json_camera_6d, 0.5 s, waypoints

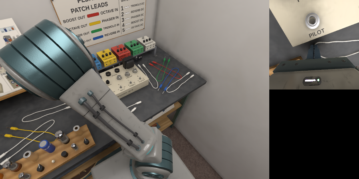R -209 146 726, -2 58 81, 96 -22 18, 2. Base. Head -30 50. Camera 665, 0 -65 -76
{"arm": {"position": [-0.209, 0.146, 0.726], "rotation": [-0.281, -0.784, 0.554, 0.960, -0.217, 0.180], "gripper": 0.002}, "base": [0.000, 0.000, 0.000], "head": [-0.523, 0.866]}

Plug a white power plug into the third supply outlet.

{"arm": {"position": [-0.216, 0.028, 0.595], "rotation": [-0.290, -0.784, 0.550, 0.957, -0.221, 0.190], "gripper": 0.000}, "base": [0.000, 0.000, 0.000], "head": [-0.522, 0.866]}
